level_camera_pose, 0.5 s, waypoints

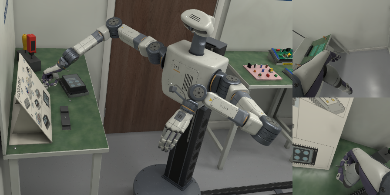R -403 1089 1731, -2 98 -20, -100 0 9, 0, tips 18 35 107, 19 53 108, 7 44 65, -10 41 58, -22 41 52. L 224 884 1109, 0 100 0, 64 0 77, 96, tips 15 12 123, 21 -106 124, 4 -106 125, -13 -107 122, -28 -104 102. Base. Camera 1130, 8 53 84, 99 -14 0
R399772683498598480400500509000t500500500i500500500m500500500r500500500l500500500 L556721527500600500564500577096t500500500i500500500m500500500r500500500l500500500 B500500500

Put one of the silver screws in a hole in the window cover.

R422764684495592540401500489000t500504498i501496498
